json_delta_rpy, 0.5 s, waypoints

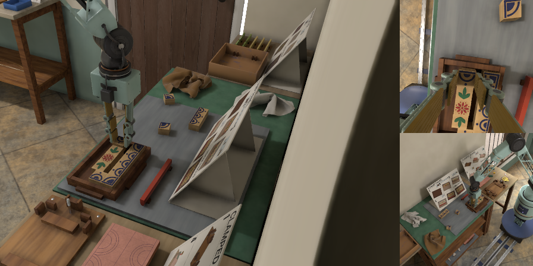R 576 -385 902, 0 0 -100, 0 -100 0, 38. Base. Camera -201 -897 1645, 75 24 -61, 35 -93 7

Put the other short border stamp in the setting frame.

{"arm": {"position": {"x": 1.0, "y": 0.3, "z": -9.4}, "rotation": {"roll": -0.5, "pitch": 0.2, "yaw": 0.5}, "grip": 0.30}, "base": {"forward": -0.2, "left": 0.0, "turn_left": 0.0}}
